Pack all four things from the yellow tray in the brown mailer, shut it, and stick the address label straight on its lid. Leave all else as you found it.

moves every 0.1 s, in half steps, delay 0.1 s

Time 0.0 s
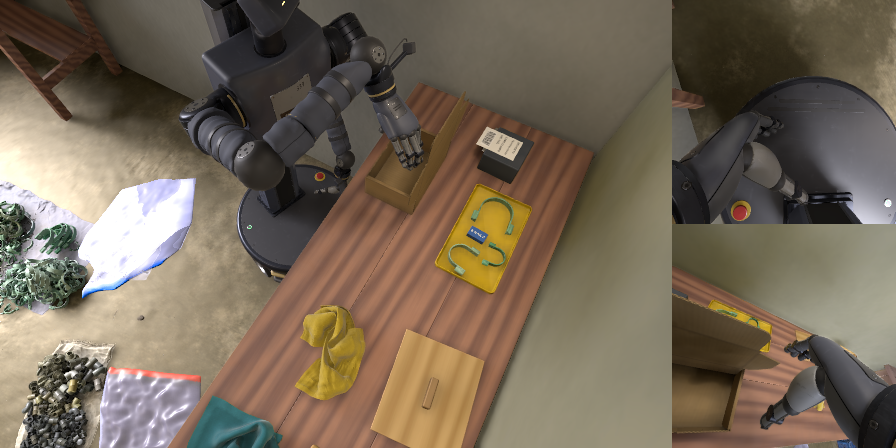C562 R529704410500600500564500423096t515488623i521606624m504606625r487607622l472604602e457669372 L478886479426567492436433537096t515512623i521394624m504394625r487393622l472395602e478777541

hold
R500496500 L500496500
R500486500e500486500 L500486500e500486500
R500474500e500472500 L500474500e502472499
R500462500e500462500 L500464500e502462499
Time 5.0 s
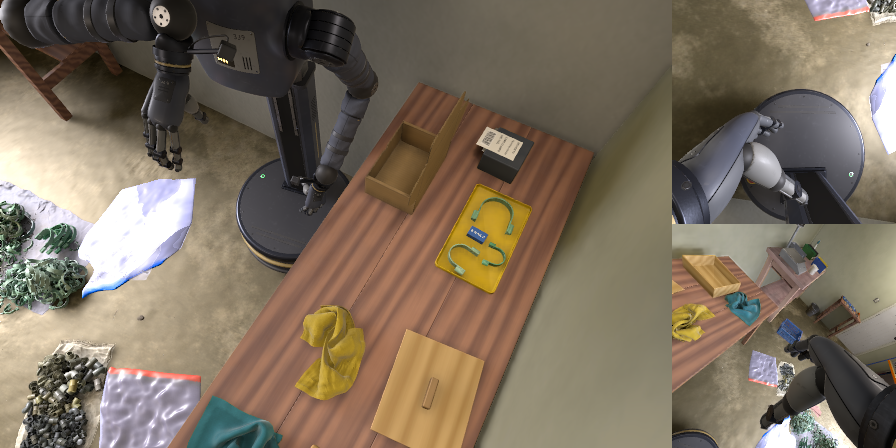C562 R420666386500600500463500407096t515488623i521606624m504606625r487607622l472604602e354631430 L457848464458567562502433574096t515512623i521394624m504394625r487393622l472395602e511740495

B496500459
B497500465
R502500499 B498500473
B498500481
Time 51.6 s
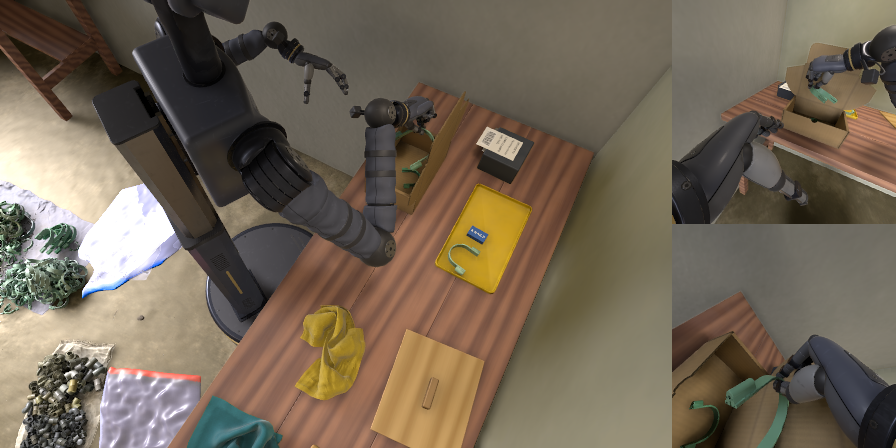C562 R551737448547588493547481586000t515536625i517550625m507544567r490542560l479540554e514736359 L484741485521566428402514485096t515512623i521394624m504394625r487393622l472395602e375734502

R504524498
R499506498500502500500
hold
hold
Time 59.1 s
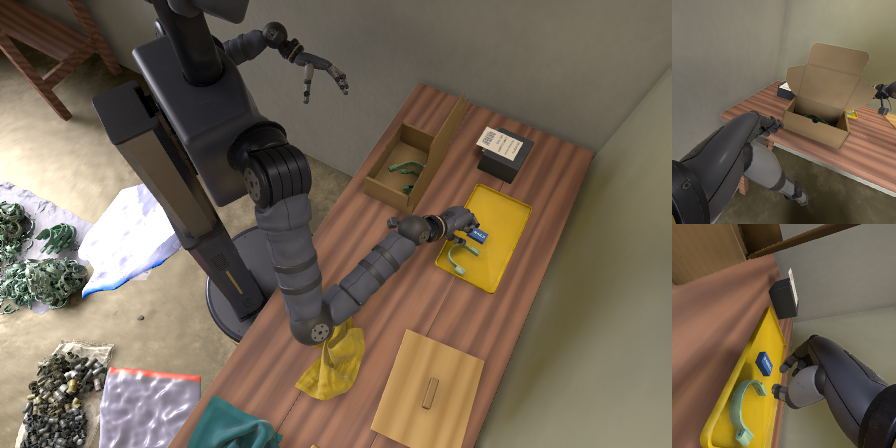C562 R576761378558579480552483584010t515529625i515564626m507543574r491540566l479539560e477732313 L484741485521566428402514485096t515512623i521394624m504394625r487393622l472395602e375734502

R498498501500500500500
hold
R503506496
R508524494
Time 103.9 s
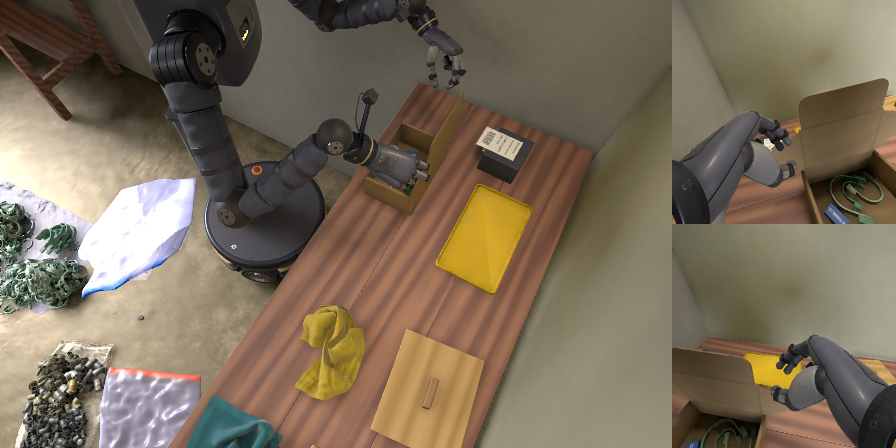C562 R536707394546581535576485437025t515527624i524567626m506566625r490541566l479539559e433721379 L565714467500584446413527542019t516469623i523436624m506436624r490460565l479461559e486722547

R507552487490500507500 L576498460527486508500m500497501r500500501l500500501e581408473
R508540503494500506500 L546516471518492504500e543444479
R507526510 L514532484509496500500e509490486
R503512510 L498526492
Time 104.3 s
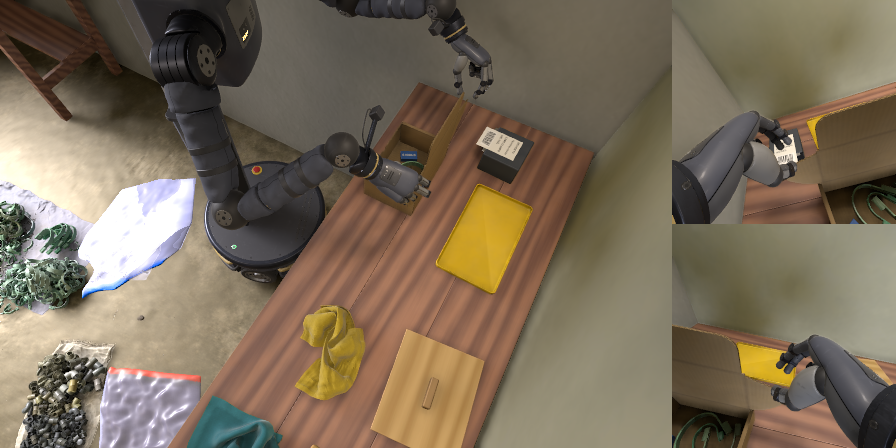C562 R538718391541586530577485438026t515527624i524567625m506567625r490541566l479539560e430722379 L579716460499592462409515539026t515473624i524433626m506433625r490460566l479461560e503704541

hold
hold
hold
R505512509t500504500i500495500m500496500 L499516498t500496500i500505500m500504500
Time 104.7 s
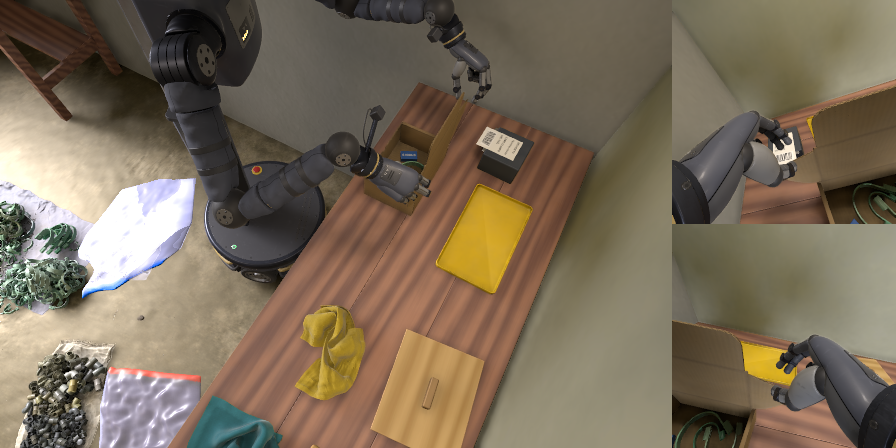C562 R538719392542586530577485438026t515527624i524567625m506567625r490541566l479539560e430723380 L578718459500593462409516539026t515473624i524433626m506433625r490460566l479461560e502705540

R508524519i500498500m500499500 L496530497498502501500t500494499i500504499m500502499
R509528520t501508498i499496499m500496499r500500498l500500498 L495534496t501481494i499510497m500508497r500499498l500500498
R508528519t500501500i500499500m500499500r500499500l500501500 L494530494t500495499i500504499m500502499r500499500l501500500
R507528514t500503499i500497499m500497499l500501499 L494526492t501487496i499508498m500507498r500500498l500500498
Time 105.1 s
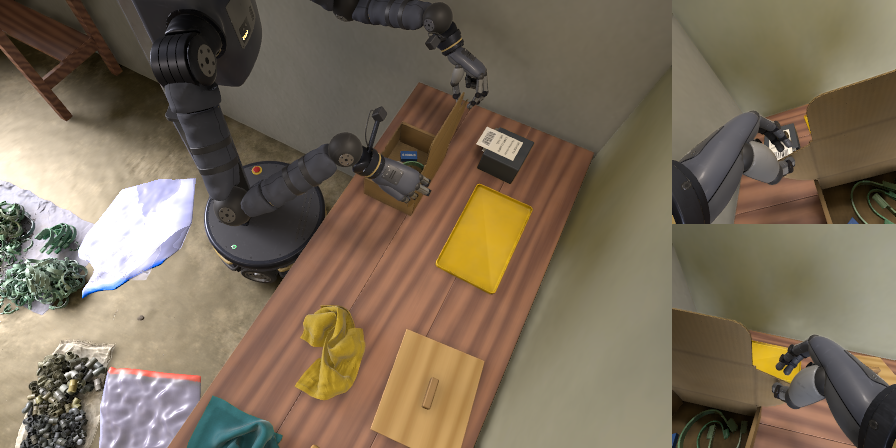C562 R540724396542586530577485438017t515532624i523564625m506564625r490541565l479539559e430724382 L578724458499592461409516539008t516462622i523440624m506438623r490460565l478461559e501707540

R507524512t499498501i500499501m500499501l500500501 L494524492t500506502i500497501m500498501r500500501l500500501
R504514507t500502500i500499500m500499500 L497514495t501493498i499503499m500504499r500500499l500500499
Rt500498501i500501501m500501501 Lt499512504i501494502m500497503r500500502l500500501
Rt500499500m500499500 Lt499508503m500498502
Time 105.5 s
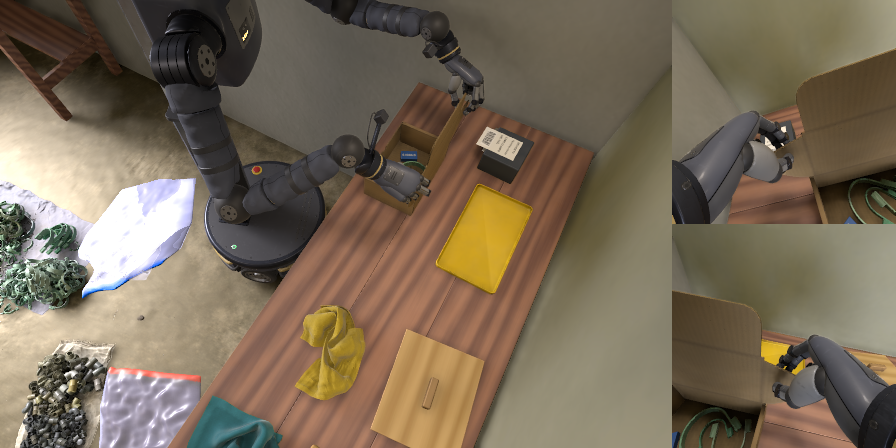C562 R541728398542586530577485438015t515532624i524562625m506563625r490540566l479539559e430726385 L577728457499592462409516539004t516460622i523442624m506440623r490460565l479461558e499709539

Rm500500501
Rm500499500 Lt500503500i500499500
hold
Rt500504500i500493499m500494499 Lt500493500i500506500m500505500
Lt500495500i500505500
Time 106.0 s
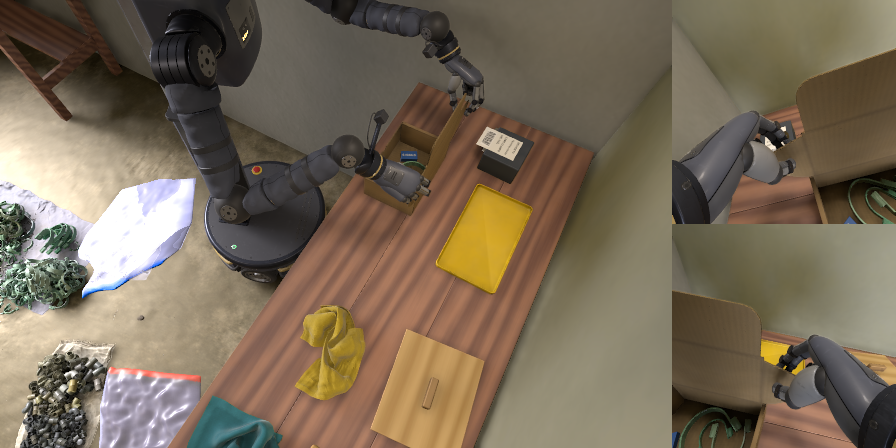C562 R541728398542586530577485438017t515531624i524563626m506562625r490540566l479539559e430726385 L577728457499592462409516539016t515469624i524438625m506438625r490460566l478461559e499709539

Ri500493500m500495500 Lt500495500i500505500m500505500
Rt500504500i500495500m500495500 Lt500495500i500506500m500506500
Ri500495500 Lt500495500m500505500
Rt500504500i500495500m500495500 Lt500495500i500506500m500506500
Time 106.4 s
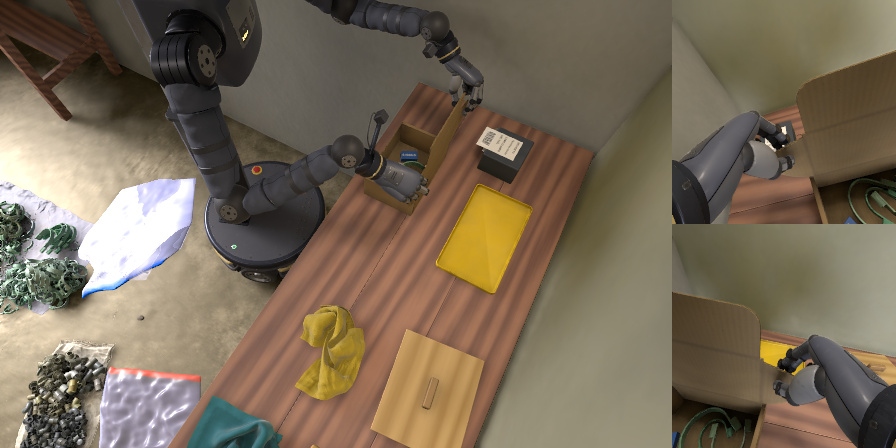C562 R541728398542586530577485438004t515536624i524555626m506556625r490540566l479539559e430726385 L577728457499592462409516539003t515462625i524444626m506445626r490460566l478461559e499709539

Rt500504500i500496500m500496500 Lt500496499i499502499m500502499
Rt500501500i500498499m500499500 Lt501489496i499505498m500505497r500500498l501500499
Rt501507498i499496498m500497498l500500499 Lt502481492i498507496m499508495r500500497l501500497
Rt501514495i498493497m499494496r500500497l501500497 Lt502480491i498508496m499509494
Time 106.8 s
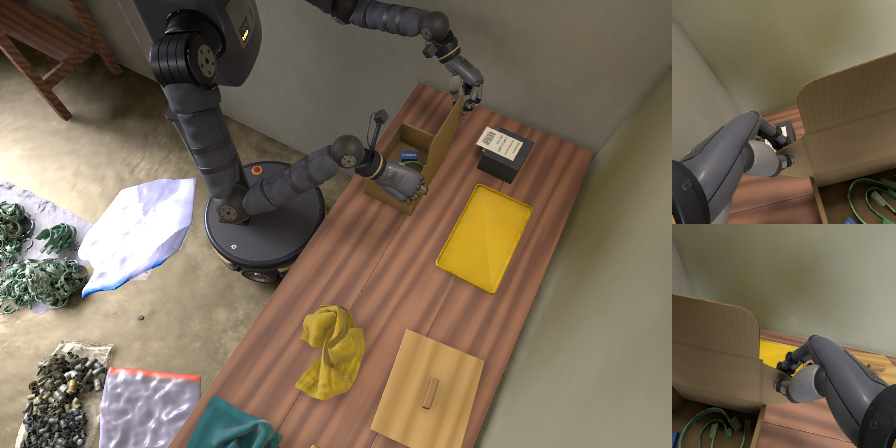C562 R541728398542586530577485438001t515537625i524552626m506553626r490540566l479539559e430726385 L577728457499592462409516539000t515461625i524447625m506446626r490460565l479461559e499709539

Rt502520492i497490496m499491495 Lt502480491i498510496m499511494r500500497
Rr500500497 Lt502481492r500500497l501499498
Ri497490496r500500497l501501497 Ll501499498
Lr500500497l500499498
